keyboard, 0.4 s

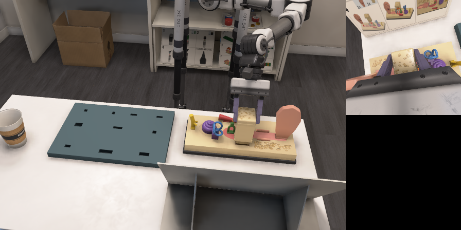R 225 676 763, -8 79 -61, -99 0 13, 56. Base. Camera 813, 0 65 76, 100 0 0

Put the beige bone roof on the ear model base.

> f10 s1 x10
